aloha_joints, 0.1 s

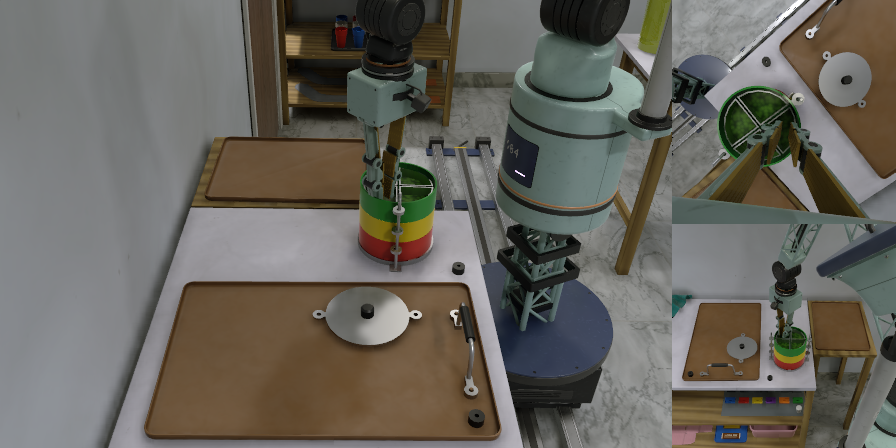R joints -17 31 128 0 21 -92, 586 170 153, 0 0 -100, 95 33 0, 21. Torso joints 149. Base. Camera 1088 1148 867, -31 -75 -59, -92 38 0
[-0.297, 0.535, 2.240, 0.002, 0.365, -1.607, 0.12, 0.149, 0.000, 0.000, 0.000]

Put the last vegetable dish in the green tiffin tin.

[-0.297, 0.534, 2.240, 0.002, 0.365, -1.607, 0.07, 0.149, 0.000, 0.000, 0.000]
